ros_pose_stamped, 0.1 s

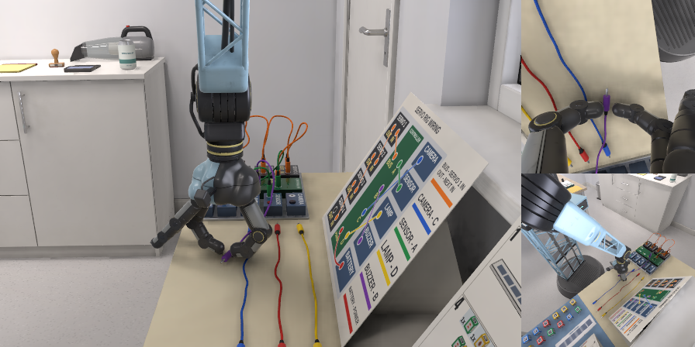R 561 -12 10, -2 1 -100, -74 67 2, 12, tips 0 -19 158, 30 123 158, 0 17 160, -30 125 157. Base. Camera 339 -862 463, 30 89 -33, 95 -33 -2
pose: {position: {x: 0.5613, y: -0.0117, z: 0.0096}, orientation: {x: 0.408, y: -0.913, z: -0.008, w: 0.005}}
gripper: {position: 0.0123}
thumb: {thumb_x: 0.0000, thumb_y: -0.0190, thumb_z: 0.1576}
index: {index_x: 0.0303, index_y: 0.1235, index_z: 0.1582}
middle: {middle_x: 0.0000, middle_y: 0.0166, middle_z: 0.1602}
ring: {ring_x: -0.0303, ring_y: 0.1245, ring_z: 0.1571}
base: {forward: 0.0000, left: 0.0000, turn_left: 0.000}

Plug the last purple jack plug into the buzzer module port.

pose: {position: {x: 0.5618, y: -0.0123, z: 0.0016}, orientation: {x: 0.407, y: -0.913, z: -0.007, w: 0.004}}
gripper: {position: 0.0128}
thumb: {thumb_x: 0.0000, thumb_y: -0.0192, thumb_z: 0.1576}
index: {index_x: 0.0303, index_y: 0.1258, index_z: 0.1562}
middle: {middle_x: 0.0000, middle_y: 0.0169, middle_z: 0.1604}
ring: {ring_x: -0.0303, ring_y: 0.1246, ring_z: 0.1571}
